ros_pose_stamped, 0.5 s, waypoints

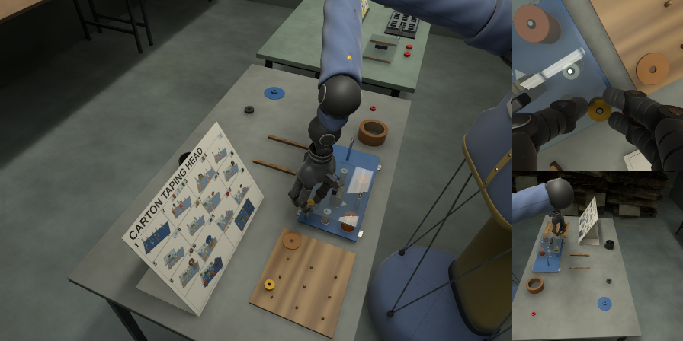R 651 102 98, 0 0 -100, 80 60 0, 19, tips 0 -22 177, 15 15 177, -15 23 178. Base. Camera 760 756 903, 5 -69 -73, -100 -8 0
pose: {position: {x: 0.6508, y: 0.1017, z: 0.0982}, orientation: {x: 0.446, y: 0.895, z: 0.002, w: 0.000}}
gripper: {position: 0.0187}
thumb: {thumb_x: 0.0000, thumb_y: -0.0222, thumb_z: 0.1768}
index: {index_x: 0.0152, index_y: 0.0149, index_z: 0.1767}
middle: {middle_x: -0.0152, middle_y: 0.0232, middle_z: 0.1781}
base: {forward: 0.0000, left: 0.0000, turn_left: 0.000}

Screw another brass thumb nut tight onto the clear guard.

pose: {position: {x: 0.6550, y: 0.0989, z: 0.0984}, orientation: {x: 0.036, y: 0.999, z: -0.001, w: -0.001}}
gripper: {position: 0.0311}
thumb: {thumb_x: 0.0000, thumb_y: -0.0268, thumb_z: 0.1763}
index: {index_x: 0.0152, index_y: 0.0269, index_z: 0.1776}
middle: {middle_x: -0.0152, middle_y: 0.0251, middle_z: 0.1777}
